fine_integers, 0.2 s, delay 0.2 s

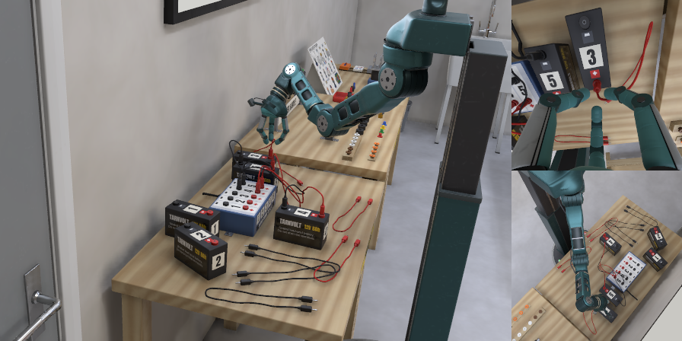R 506 -292 168, 0 0 -100, -64 -77 0, 26, tips 0 -21 153, 19 11 153, -18 11 152. Base. Camera 19 1632 888, 25 -89 -39, -95 -30 6
50647,-29223,16777,-29519,10720,-35,2642,0,-2118,15263,1909,1102,15259,-1845,1065,15220,0,0,0

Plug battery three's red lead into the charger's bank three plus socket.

50683,-29253,17443,-29519,10717,-31,2546,0,-2182,15270,1888,1144,15265,-1818,1034,15206,11,0,1
